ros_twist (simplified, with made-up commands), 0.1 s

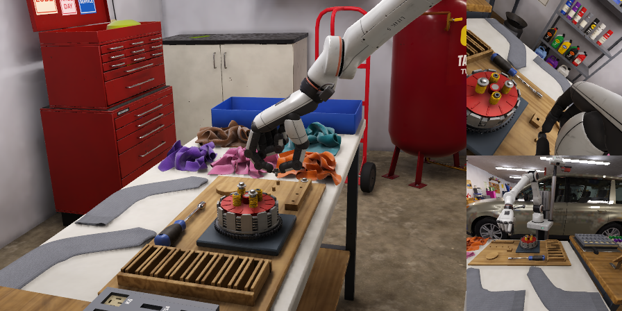R 648 7 103, 1 0 -100, 92 40 1, 3, tips 24 50 155, 25 83 156, 9 64 89, -15 60 80, -31 60 72. Base. Camera 10 933 506, 61 -74 -30, -78 -63 -4

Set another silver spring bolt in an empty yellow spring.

twist: {linear: {x: -0.011, y: 0.097, z: 0.019}, angular: {x: -0.01, y: 0.04, z: -0.43}}
gripper: {position: 0.000}
thumb: {thumb_x: 0.000, thumb_y: 0.000, thumb_z: 0.000}
index: {index_x: 0.000, index_y: 0.000, index_z: 0.000}
middle: {middle_x: 0.000, middle_y: 0.000, middle_z: 0.000}
ring: {ring_x: 0.000, ring_y: 0.000, ring_z: 0.000}
little: {little_x: 0.000, little_y: 0.000, little_z: 0.000}
cmd_vel: {linear: {x: 0.000, y: 0.000}, angular: {z: 0.00}}
